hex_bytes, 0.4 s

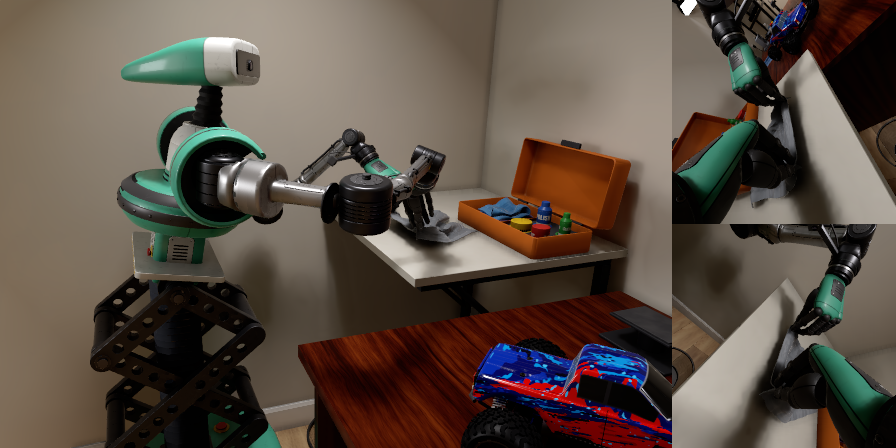R 214 438 1367, 25 96 11, -31 -3 95, 0, tips 14 40 126, 21 53 126, 3 49 126, -12 47 122, -28 49 109. L 154 439 1516, 28 96 10, -56 8 82, 0, tips 15 -38 125, 21 -52 126, 4 -49 127, -13 -47 121, -27 -49 109. Base. Camera 498, 0 31 95, 100 -1 0

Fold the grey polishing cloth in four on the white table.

7EB8027F08437FA89EFF28008008008008008008008008008008008008008008007D27EE7D08027EC789FFF800800800800800800800800800800800800800800800800800800
